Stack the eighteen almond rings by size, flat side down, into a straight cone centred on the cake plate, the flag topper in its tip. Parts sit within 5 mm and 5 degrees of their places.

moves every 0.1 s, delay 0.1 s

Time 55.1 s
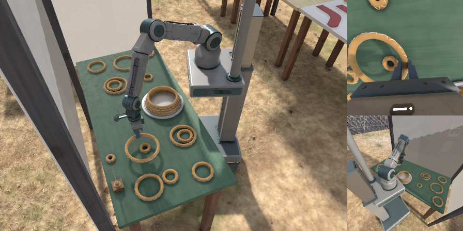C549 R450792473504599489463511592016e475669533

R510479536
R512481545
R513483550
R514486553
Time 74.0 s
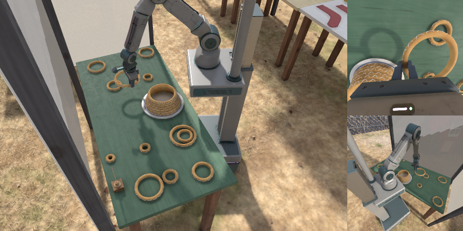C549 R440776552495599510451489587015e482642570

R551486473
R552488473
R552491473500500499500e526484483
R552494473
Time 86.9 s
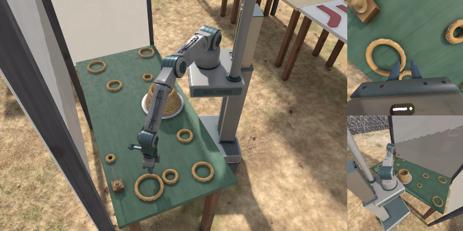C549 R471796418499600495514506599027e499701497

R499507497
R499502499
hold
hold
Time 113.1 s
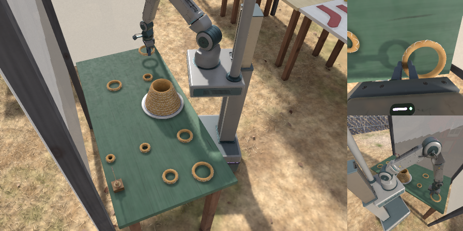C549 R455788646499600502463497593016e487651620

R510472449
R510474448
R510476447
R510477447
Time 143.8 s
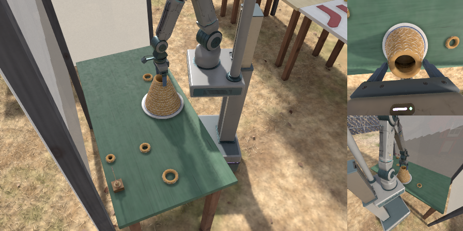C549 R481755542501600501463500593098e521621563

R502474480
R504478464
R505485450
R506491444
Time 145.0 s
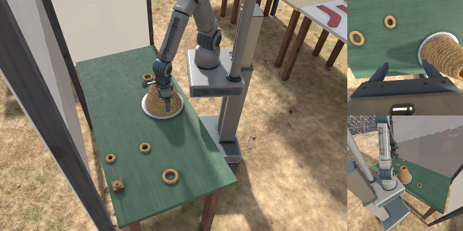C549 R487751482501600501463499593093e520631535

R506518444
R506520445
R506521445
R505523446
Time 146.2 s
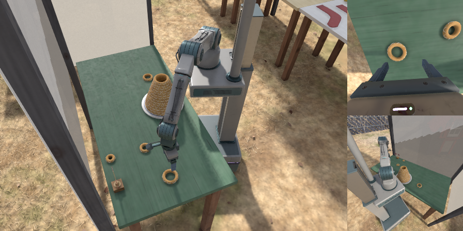C549 R493786421500600501463499593093e517683493

R500535483
R499526491
R499516496
R500508498
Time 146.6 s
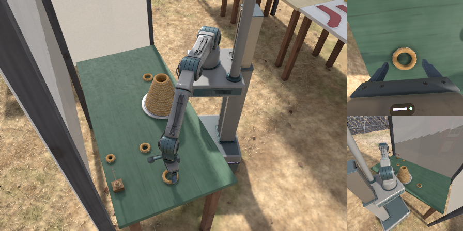C549 R493797416500600500463500593093e517696489

hold
hold
hold
hold
hold
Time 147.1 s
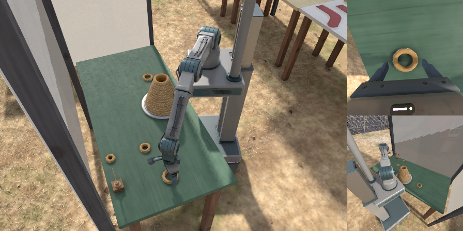C549 R493798416500600500463500593093e517696489

R500505501
R499510501500500499500
R499514501
R499513500
R500511500
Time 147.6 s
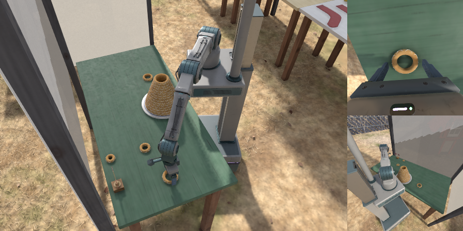C549 R493802416500600500463500593093e516700489

R500506500
hold
R500501501
hold
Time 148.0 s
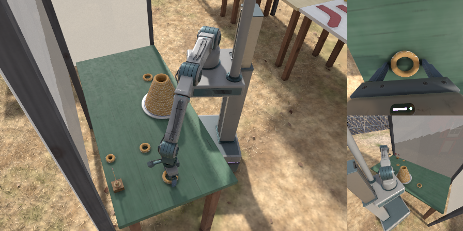C549 R493805416500600500463500593093e516702489

R500500500501500500497
hold
R500500500500500500497
hold
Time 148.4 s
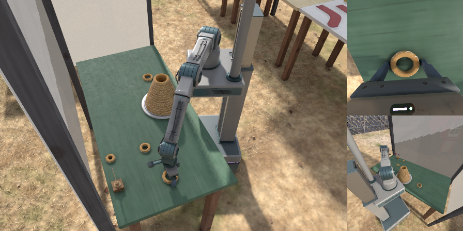C549 R493805416500600501463499593087e516703489

R500499500500500500497
hold
R500500500500500500497
hold
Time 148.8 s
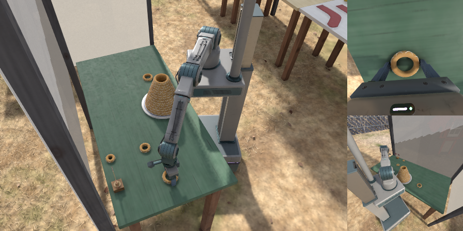C549 R493805416500600501463500593081e516703489

R500500501500500500497
hold
R500500500500500500497
hold
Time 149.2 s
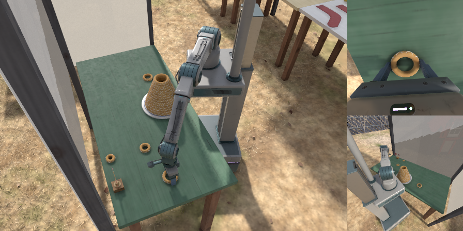C549 R493805416500600501463500593078e516703489

hold
hold
R500489501
R500478503
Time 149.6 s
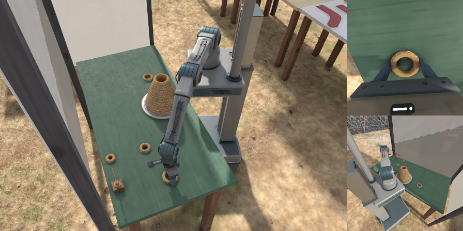C549 R493804416500600501463499593077e516702489

R499469515
R497469530
R495467541
R495466545
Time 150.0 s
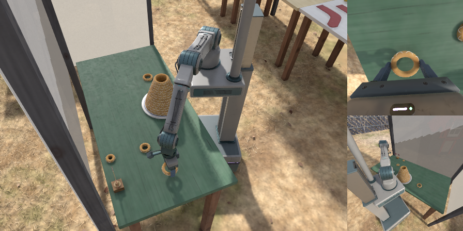C549 R492791426500600500463500593077e515681494

R496466547
R496467548
R495468549
R495469549
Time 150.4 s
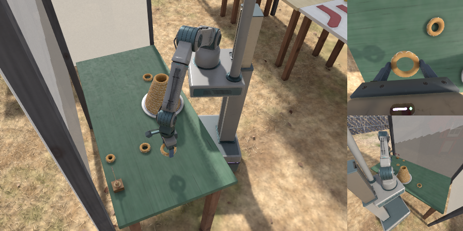C549 R490778445500600500463500593077e514660505

R495471550
R495472550
R494473551
R494473551
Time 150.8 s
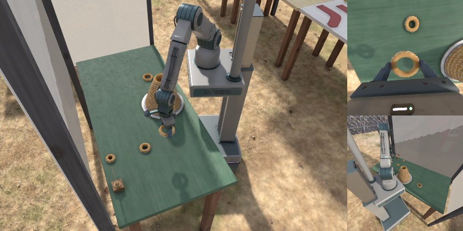C549 R488766465500600500463500593077e515644520

R494474552
R495475552
R494477553
R494478553
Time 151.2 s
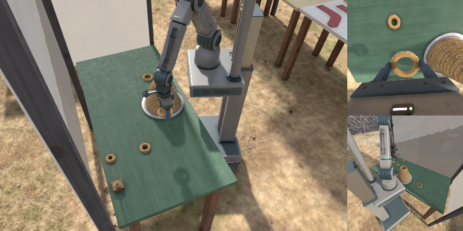C549 R486756487501600500463500593077e517632536

R494479554
R495480554
R494482554
R494484555
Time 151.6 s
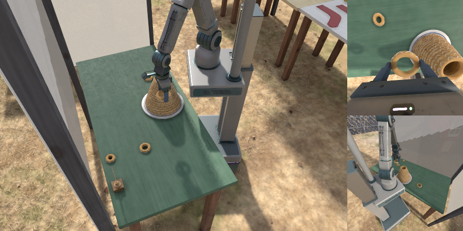C549 R484748509501600500463500593077e522623552

R494486556
R494489556
R494495552
R494502547
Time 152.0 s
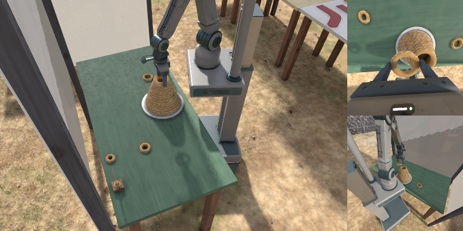C549 R482744531501600500463501593077e528619565

R496508535
R498511524
R499510512
R499506505
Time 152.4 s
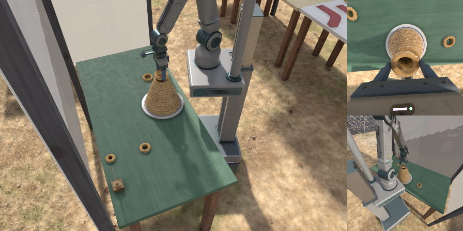C549 R481748542501600500463500593077e527619567

hold
R500501500
hold
R500500500
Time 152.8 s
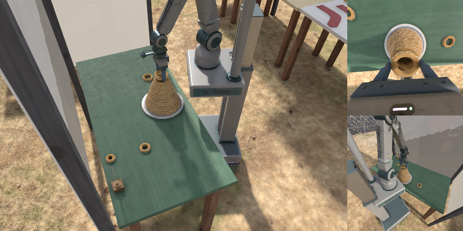C549 R481749542501600500463500593077e527619567

hold
hold
hold
R500507500
R500512500500499499500
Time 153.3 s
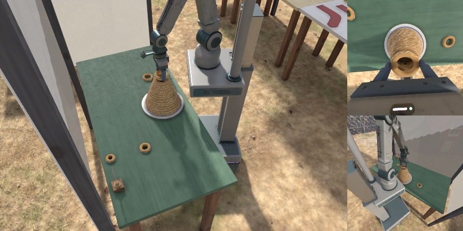C549 R481748542501600500463500593077e526619566

R499512500
R499508500
hold
R501501501500500500510
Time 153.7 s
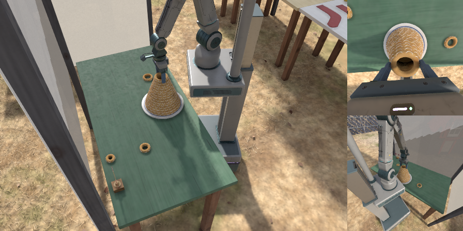C549 R480753542502600500463500593078e522621564

hold
hold
R500500500
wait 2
R499490502
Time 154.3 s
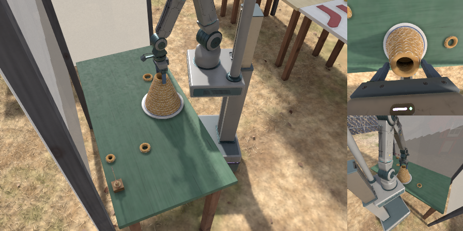C549 R480753542502600500462500593087e522621564

R498481505
R493475517
R487477530500501501495
R481481541
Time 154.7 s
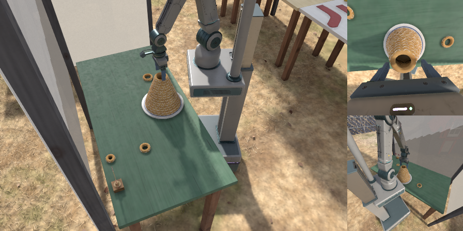C549 R479746546502600500463500593087e529618570

R479487547
R479496550
R478505550
R479514548
